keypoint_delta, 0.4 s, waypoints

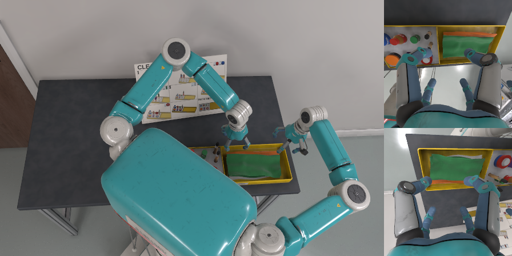R 462 1128 570, -14 99 -2, -76 -10 64, 80, tips 0 -47 123, 46 0 123, 0 46 123, -47 0 123. L 259 1127 577, 13 99 1, 64 -9 77, 80, tips 0 47 123, 47 0 124, 0 -47 124, -46 0 124. Base. Camera 2167, 7 87 48, 100 -8 0

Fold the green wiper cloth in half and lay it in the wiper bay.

R502475488510502491489499508t500494500i507500500m500507500r493500500 L486475500509499511489502487t500507500i507500500m500492500r492500500 B500500500
